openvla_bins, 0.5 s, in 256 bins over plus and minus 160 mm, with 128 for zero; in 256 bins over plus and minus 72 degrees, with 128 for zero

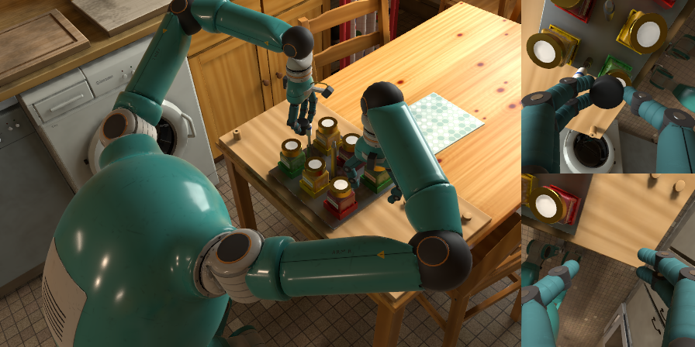R 243 31 1028, 11 68 72, 89 26 -38, 66, tips 0 -42 145, 12 41 147, -12 41 147. L 105 -130 1232, 10 67 73, -48 68 -56, 30, tips 0 24 145, 12 -23 146, -12 -23 147. Base. Camera 1747, -11 -68 -73

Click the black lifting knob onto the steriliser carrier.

128 128 128 128 128 128 135 128 128 128 128 128 128 128 128 128 183 137 95 128 128 128 29 128 126 127 128 130 127 128 130 127 128 128 128
